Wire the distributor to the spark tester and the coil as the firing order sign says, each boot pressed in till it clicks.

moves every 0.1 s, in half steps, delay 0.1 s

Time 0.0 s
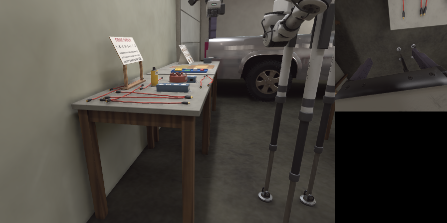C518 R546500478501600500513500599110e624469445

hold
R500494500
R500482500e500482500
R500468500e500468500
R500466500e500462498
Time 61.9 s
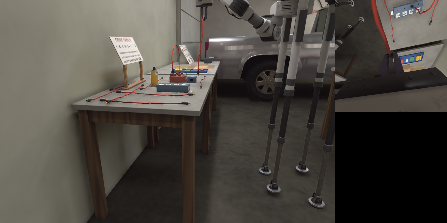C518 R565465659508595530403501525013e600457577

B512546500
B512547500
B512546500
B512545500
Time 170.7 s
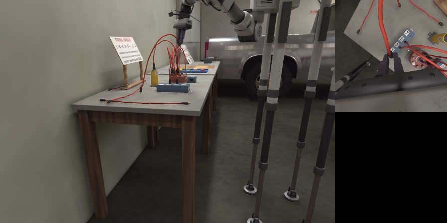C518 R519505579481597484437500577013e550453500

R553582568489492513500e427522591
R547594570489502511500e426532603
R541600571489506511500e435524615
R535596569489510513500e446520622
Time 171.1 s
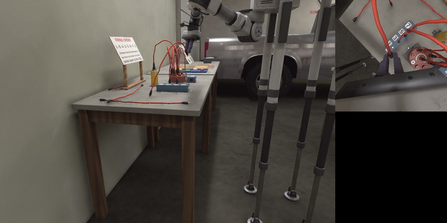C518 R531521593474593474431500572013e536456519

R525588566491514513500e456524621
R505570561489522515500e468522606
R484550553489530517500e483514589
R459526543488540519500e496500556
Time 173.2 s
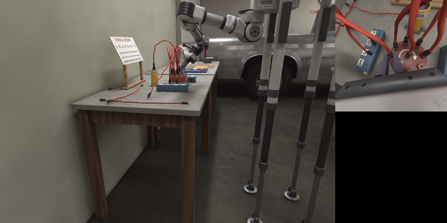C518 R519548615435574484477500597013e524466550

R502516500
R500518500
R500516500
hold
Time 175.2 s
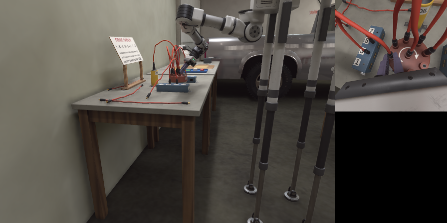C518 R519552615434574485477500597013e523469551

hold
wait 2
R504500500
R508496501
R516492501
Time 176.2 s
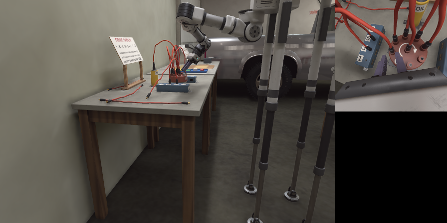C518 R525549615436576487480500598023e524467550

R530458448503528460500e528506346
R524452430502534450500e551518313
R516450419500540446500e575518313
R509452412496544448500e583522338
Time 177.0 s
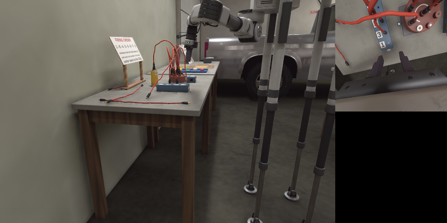C518 R530532586491600503535500594043e545472496

R432520400491570487500e546518453
R422528400492572493500e539524461
R418532399494574496500e530532470
R415536401494574498500e524534476
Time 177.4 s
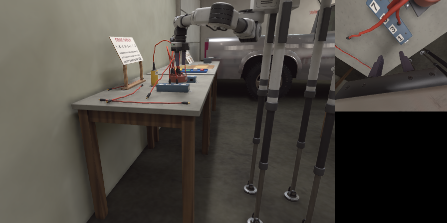C518 R516536566501600500574499567043e555478486

R413536403494574500500e517526483
R413536407492574499500
R410538417492576499500
R409546435492576501500
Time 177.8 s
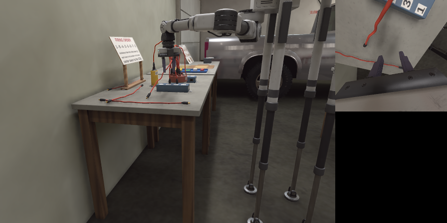C518 R499543547502600496598499522043e558484482

R405552452490574501500e468516524
R404558472490572503500e457530533
R405560489490570505500
R418562502492562505500
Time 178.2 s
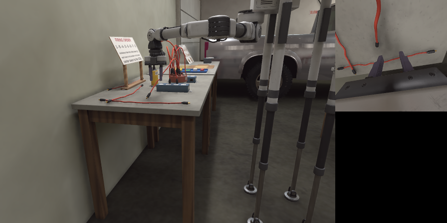C518 R480554538498600491596499472043e553489486

R433560509492552505500
R455550513494536506500
R471538512498524504500
R485524509498512502500
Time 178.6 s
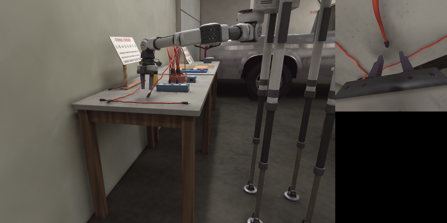C518 R469564538493599488583499445043e546495493

R493514508500506502500
hold
hold
hold
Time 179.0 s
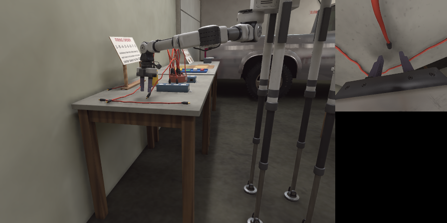C518 R467567540491599489580500440043e545497494

R504504504500500500484
R506510506500500498500
R509518511502502496500
R511524513
R513526515502502498500
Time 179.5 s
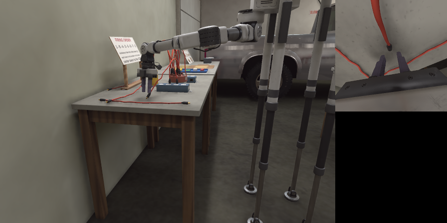C518 R468569541492599489580500439027e544498494

R509524513
R505518508
R504512504
hold
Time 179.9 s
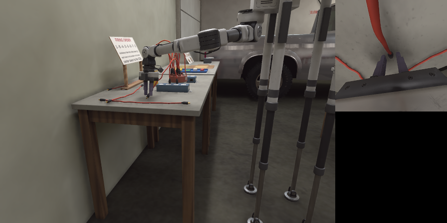C518 R470574543493599490579499439027e544501495

hold
hold
R500500500500500500472
hold
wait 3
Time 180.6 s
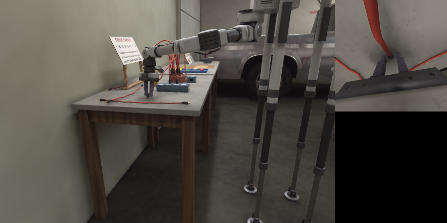C518 R470574544493599490579500439027e545502494

hold
hold
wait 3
R500496500e500490498
R500490500502498500500
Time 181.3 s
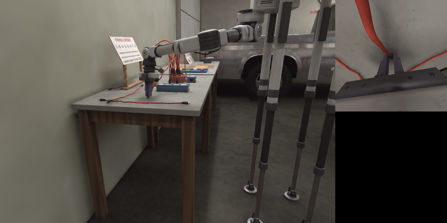C518 R470574544493599490579500439014e545502494

R502476502502496500500
R506462504502492500500
R515444513502480498500
R524428522504468496500
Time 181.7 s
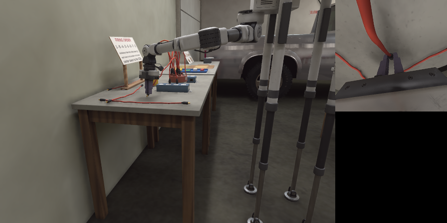C518 R471570544493599491581500441014e545499494

R534410533506454494500e500460498
R541398541510444497500e500456496
R546392548512434497500
R550392550512430497500e509460493
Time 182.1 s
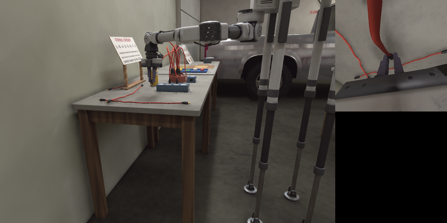C518 R477553550497600494594501467014e545492493

R552392550512428497500e508454495
R556392553512428499500e510450495
R562398553512432501500e512450495
R568408551510438503500e514450495
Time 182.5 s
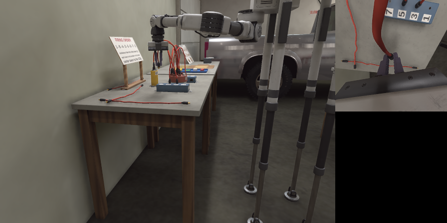C518 R486534559499600501600501510014e547483492

R580422550506446502500e516452495
R592434549502452500500e516450497
R605448548500460498500e516450499
R613454547498466496500e514446505
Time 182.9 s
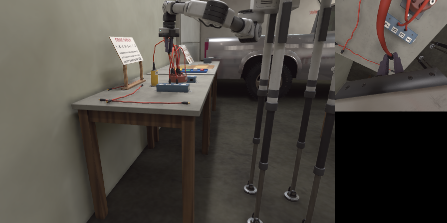C518 R503515570496600505585501553014e550473491

R617460547498470496500e511446511
R619462547498470496500e509444517
R621464548498470496500e508440523
R621462550498470496500e494456530
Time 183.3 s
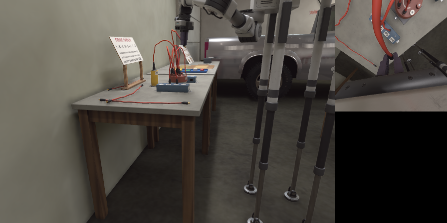C518 R526506580496600502571501570014e553462493

R621462550498470494500e481468539
R617464549498470494500e466480550
R608468553498470496500e455482563
R598474558500470496500e444490580
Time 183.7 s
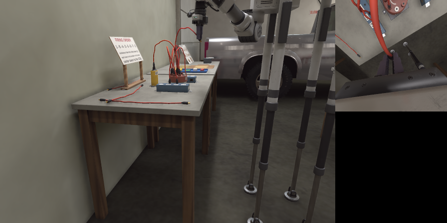C518 R550498589498600500554501584014e550453500

R573488570502470500500e439494593
R546502582504470502500e440498606
R514520597504470506500e441504616
R490532608505470508500e446514620
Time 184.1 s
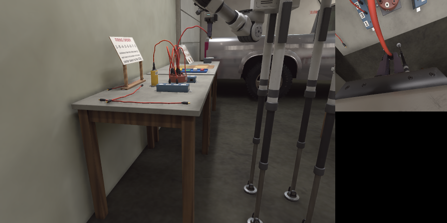C518 R565495602498600499536501593014e539451518

R473542614505470512500e450526624
R463546617505470514500e458530625
R458550621505470514500e477514621
R456550621503470516500e487516619
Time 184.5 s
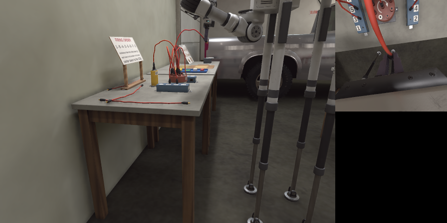C518 R562503624491600500515501599014e529455543

R457550619503470516500e492528622
R458550621503468516500
R456550621501468514500
R459548619501470516500
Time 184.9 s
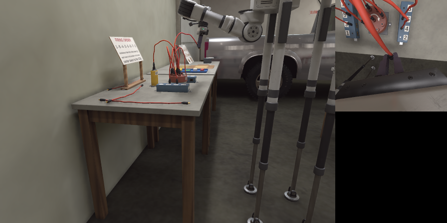C518 R553513648481598497493501600014e527459568

R457550619499470516500
R457550619499470516500e539526619
R455552619497470514500e549530620
R455550613497470514500e561526617
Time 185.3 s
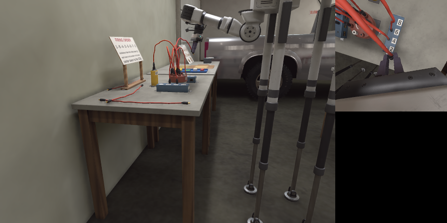C518 R545523672472596490472501596014e533463592

R454550599495470516500e566536609
R450548580495468518500e565544595
R443550542493464517500e552546576
R438550503491460517500e534546551
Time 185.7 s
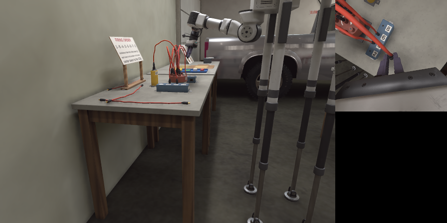C518 R537533692466592480451501587014e546471615

R431550460486458519500e510542523
R427548432484456519500e490538499
R424546414483454517500e481532488
R431548412483456515500
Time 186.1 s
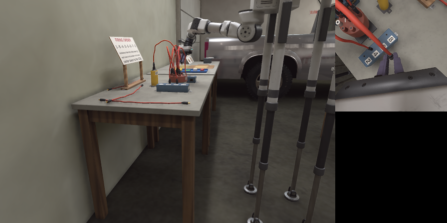C518 R523543687463585462428500570014e549479620

R442546423483462511500
R453544436485470509500
R469538455490480505500
R482530473494488504500
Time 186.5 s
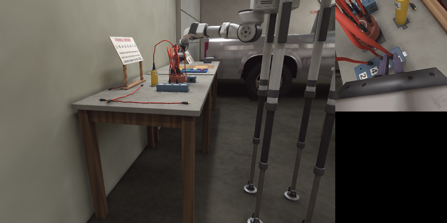C518 R511552671470576443412500547014e546487618

R491520487
R496510496500498500500
R498506500
hold
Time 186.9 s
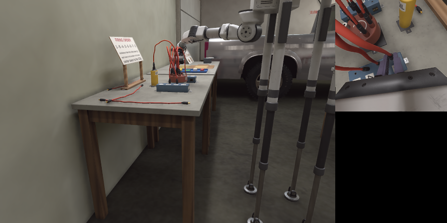C518 R509556668472574439409500542014e546490618

hold
hold
hold
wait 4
R500506502
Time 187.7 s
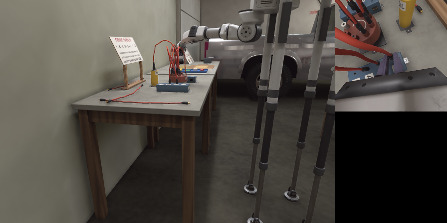C518 R509557668472575440409500542014e546491618

R498512502500500502500
R496516502
R496516502
R498514502
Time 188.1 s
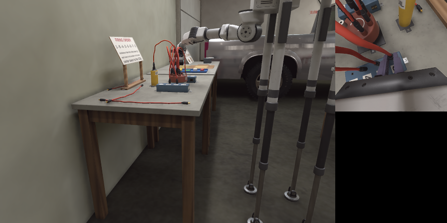C518 R508559668471574439409499542014e546492619

R500514500
R500516500
R500520500
R500516500
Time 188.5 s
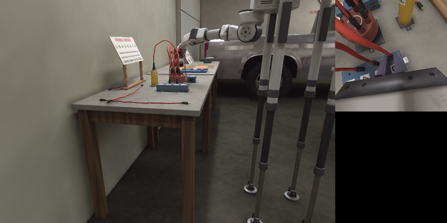C518 R508562668471574439409499542014e547494619

hold
hold
R500520500
R500528498502500496500
R500534498e500506498
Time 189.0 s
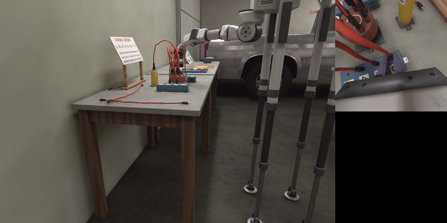C518 R508562668471574439409499542014e548495620

R498536498e498506494
R498534498
R500526498
R500516500
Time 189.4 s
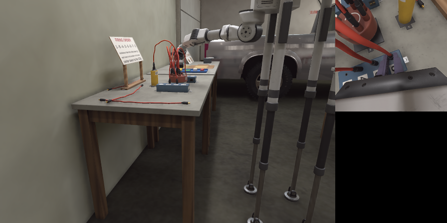C518 R508564668471574439409499542014e548495621

R500506500500502498500
R500500500
R500498500
hold
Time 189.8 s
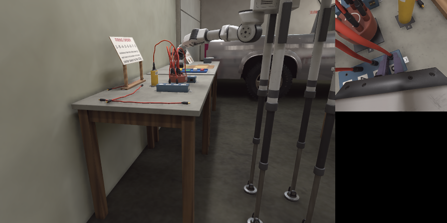C518 R508564668471574439409499542014e548495620

R500496502500500500500
hold
hold
R502496502500500500510
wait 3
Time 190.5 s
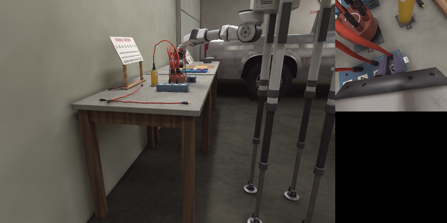C518 R508564668471574439409500542017e548495620

R500502500
hold
hold
hold
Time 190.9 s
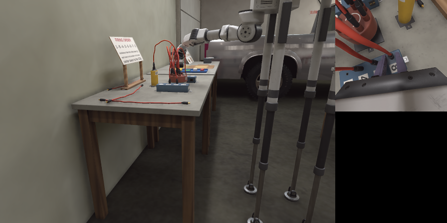C518 R508563668471574439409500542024e548495620

R500498502
R502494504
R505486510
R509478519502500498520
R506466531508500495500
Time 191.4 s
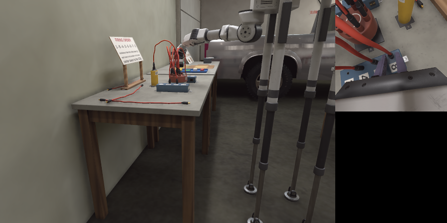C518 R508562669471574439409500542024e549495621

R501454538519502491500
R493440544531502486500
R484432547542504481500
R474424552550504474500e467446459
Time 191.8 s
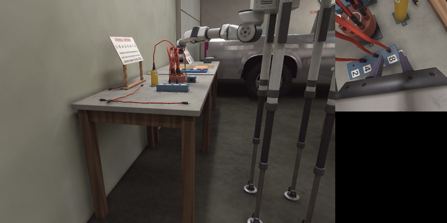C518 R509553676475582449410500543044e549490621

R470420554558504470500e460448449
R466418553563502469500e460458447
R464418547563502469500
R463420535558502470500
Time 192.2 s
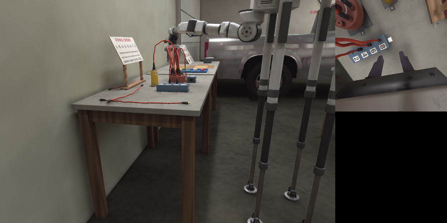C518 R503537687492598484411500545044e542480612

R465422517552498474500
R465422487542492479500
R465424459531486486500
R463426431521482492500e454470392
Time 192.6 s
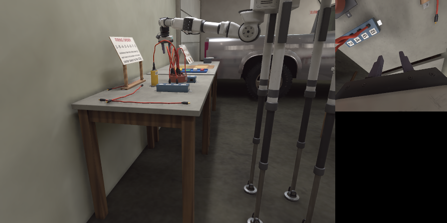C518 R496521691510597520410500544044e534477600

R465428415512478495500e465464387
R465428403508476497500e470464391
R466430399506476496500e480468392
R466432397506476496500e488470397
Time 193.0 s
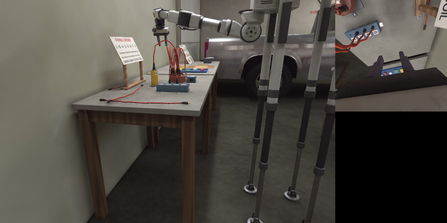C518 R489506675509594533405499530044e526470578

R466432397506476496500e498468400
R466430397508476499500
R464430397506476498500
R466430397506476498500
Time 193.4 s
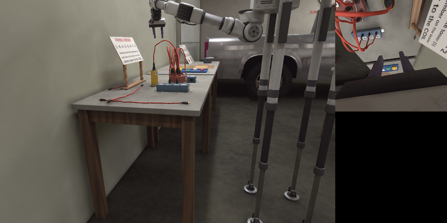C518 R482492654505592539401499513044e525464557

R466430399506476498500e520468421
R466434399508476501500e520470425
R466438401508476501500e521476431
R467456413508478501500
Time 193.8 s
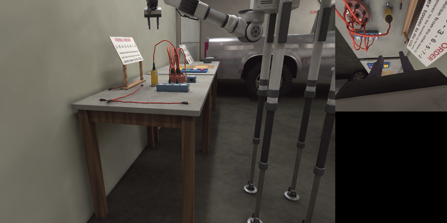C518 R475478633498590544400499496044e528458541

R467478429506484500500
R469516455508490501500
R470550480510496501500
R472586502510500501500e488554473
